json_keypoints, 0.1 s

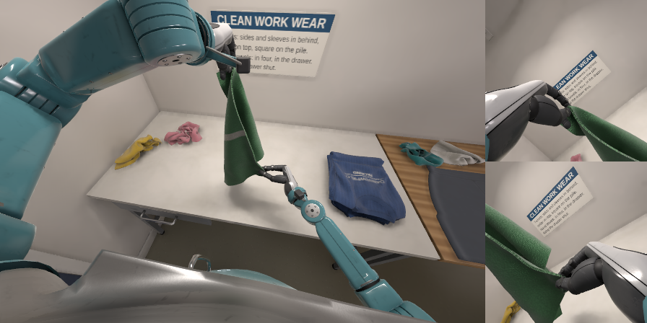R 476 2 1045, 22 96 -15, 98 -22 2, 0, tips 15 37 125, 21 49 125, 3 48 126. L 497 120 1377, 48 -2 -87, -87 0 -48, 0, tips 16 -58 118, 22 -68 124, 5 -37 120. Base. Head 10 50. Camera 100 13 1536, 63 11 -77, 18 -98 0
{"right": {"points": [449.5, -113.7, 1063.3, 465.8, 4.1, 1044.9, 485.3, -0.2, 1045.4], "thumb": [15.4, 36.9, 125.1], "index": [21.1, 49.1, 125.2], "middle": [3.3, 48.3, 126.2]}, "left": {"points": [438.5, 122.5, 1481.8, 488.0, 119.9, 1372.0, 505.5, 119.9, 1381.7], "thumb": [16.1, -58.4, 118.3], "index": [21.6, -68.0, 124.3], "middle": [5.3, -36.6, 119.6]}, "base": [0.0, 0.0, 0.000], "head": [0.176, 0.873]}

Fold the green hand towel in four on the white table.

{"right": {"points": [450.9, -131.3, 1083.7, 466.9, -15.4, 1055.1, 486.4, -19.5, 1056.1], "thumb": [19.9, 76.2, 104.4], "index": [18.1, 24.1, 111.5], "middle": [5.6, 34.0, 117.7]}, "left": {"points": [440.3, 139.6, 1476.6, 487.3, 133.8, 1365.9, 505.0, 133.9, 1375.2], "thumb": [19.9, -76.2, 106.6], "index": [20.7, -49.3, 118.1], "middle": [5.6, -35.4, 118.9]}, "base": [0.0, -0.1, 0.000]}
